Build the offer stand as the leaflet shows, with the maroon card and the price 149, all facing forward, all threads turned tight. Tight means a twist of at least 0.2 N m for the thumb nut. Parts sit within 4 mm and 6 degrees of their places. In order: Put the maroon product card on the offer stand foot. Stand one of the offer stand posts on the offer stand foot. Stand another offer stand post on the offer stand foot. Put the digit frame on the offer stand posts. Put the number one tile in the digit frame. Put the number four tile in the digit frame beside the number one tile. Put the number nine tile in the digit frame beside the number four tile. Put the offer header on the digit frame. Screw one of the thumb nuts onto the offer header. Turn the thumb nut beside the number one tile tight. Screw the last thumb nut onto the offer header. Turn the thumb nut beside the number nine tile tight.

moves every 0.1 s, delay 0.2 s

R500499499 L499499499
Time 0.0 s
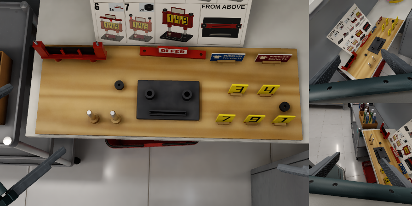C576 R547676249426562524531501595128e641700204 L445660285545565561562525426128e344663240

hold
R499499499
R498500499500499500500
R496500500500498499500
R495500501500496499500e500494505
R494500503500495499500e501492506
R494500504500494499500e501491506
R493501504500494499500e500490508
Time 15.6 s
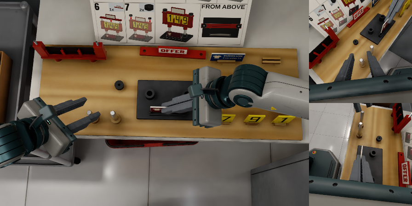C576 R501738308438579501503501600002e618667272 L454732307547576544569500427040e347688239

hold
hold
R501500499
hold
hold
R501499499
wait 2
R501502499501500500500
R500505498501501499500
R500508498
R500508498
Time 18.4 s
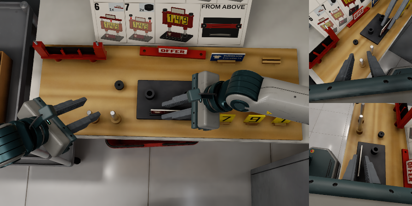C576 R501745308439579503504500600022e617671272 L454732307547576544569500427040e347688239

hold
hold
hold
R500487499500500501514e501491502 L500510499
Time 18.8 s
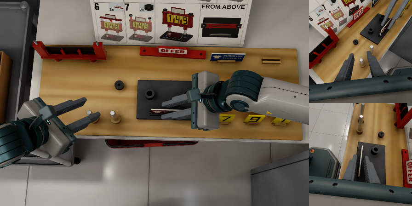C576 R501745308439579503504500600022e617671272 L454732307547576544569500427040e347688239

R501474499 L500520499
R507467498500500500500 L500526499
R514467497 L500525499
R529472495499499498500 L501521499
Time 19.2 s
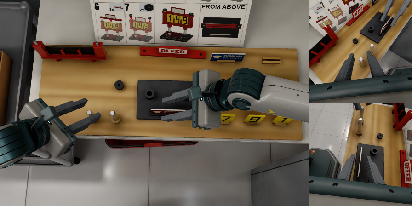C576 R501740308439579503504500600036e618668272 L454735307547577544569500427040e347690238

R544476495 L501516499500500500500
R557482494 L501510499
R564486493499500499500 L501505499500500500460
R568491493498500499500e538488461 L501501499
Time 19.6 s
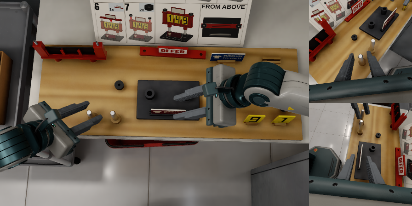C576 R513731307440580502503500600036e627661266 L454743307547577544569500427040e348693236

R569495494498500498500
R569499494
R569502494498499498500
R569505494
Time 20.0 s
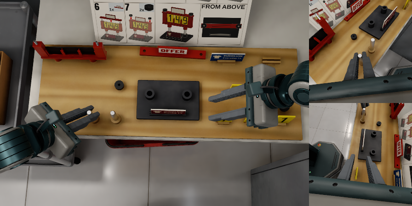C576 R532729305441581501504502600036e637658256 L454743307547576544569500427012e348693236

R569507495499499498500
R569508495499500498500
R567508495499500498500e516495470
R559507495
